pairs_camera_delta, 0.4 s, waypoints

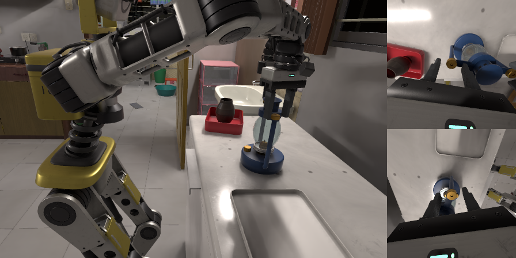R 224 -42 646, -5 92 40, -92 11 -38, 50. L 241 -104 790, -5 92 40, -18 38 -91, 50. Base. Camera 412, 5 -92 -40

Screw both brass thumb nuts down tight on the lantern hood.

R: position x=+1 y=-7 z=-2 rotation rx=+0.0 ry=-0.1 rz=+0.0 | L: position x=+1 y=-6 z=-3 rotation rx=-0.1 ry=-0.1 rz=-0.2 | base forward=+0 left=+0 turn_left=+0.0
